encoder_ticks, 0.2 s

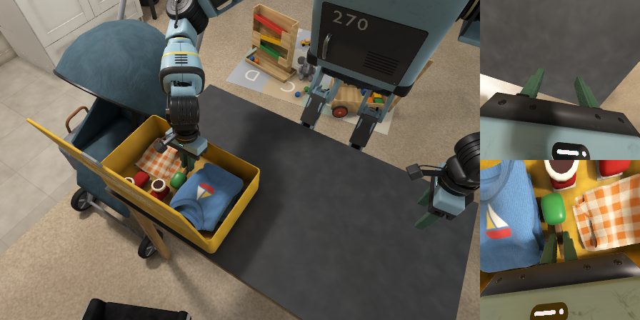R joints 76 46 -77 84 61 -69 40, 540 -307 48, 16 0 -99, 0 -100 0, 13. L joints 112 63 -116 122 -107 67 -23, 405 303 151, 9 0 -100, -99 -9 -9, 60. Torso joints 459. Base. Camera 888 90 806, -48 -30 -82, -52 85 0
2908,2567,1173,3005,2745,1266,2507,13,3326,2768,732,3432,832,2810,1789,60,459,0,0,2048

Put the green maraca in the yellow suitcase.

2900,2560,1172,2994,2739,1277,2506,9,3325,2768,732,3432,833,2810,1789,60,459,0,0,2048
